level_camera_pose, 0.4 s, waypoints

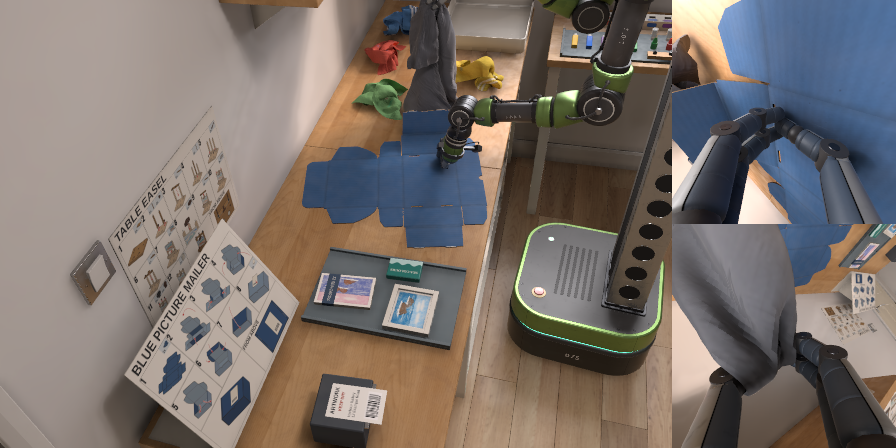R 200 828 1740, -71 60 -37, 19 -35 -92, 0, tips 0 -10 146, 12 3 147, -12 2 147. L 209 1207 1503, -13 77 63, -18 61 -78, 0, tips 0 -1 143, 12 -8 145, -12 -5 147. Base. Camera 1221, -7 70 72, 100 10 0
R550707685429560463519465408000t500500500i500500500m500500500 L552802626487577563482561422000t500500500i500500500m500500500 B500500500

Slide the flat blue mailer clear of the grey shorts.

R550704688428559463519466408000t500514494i500490496m500489495 L553804626487577562483560422000t500501501i500504500m500506498
